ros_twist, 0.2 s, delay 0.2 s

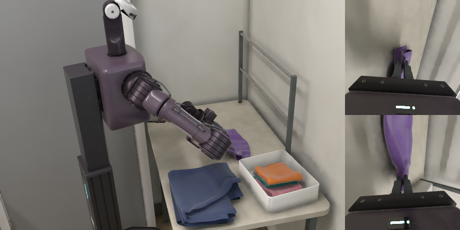R 485 -133 54, 73 -13 -67, 66 -13 74, 6. L 539 59 53, 74 -13 -66, 65 -12 75, 6. Base. Camera -344 -1450 1081, 34 81 -47, 91 -42 -7

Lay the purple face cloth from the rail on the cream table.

right_twist: {linear: {x: -0.039, y: 0.010, z: -0.031}, angular: {x: 0.01, y: 0.06, z: 0.00}}
right_gripper: {position: 0.007}
left_twist: {linear: {x: -0.038, y: 0.014, z: -0.031}, angular: {x: 0.00, y: 0.00, z: 0.00}}
left_gripper: {position: 0.006}
cmd_vel: {linear: {x: 0.000, y: 0.000}, angular: {z: 0.00}}
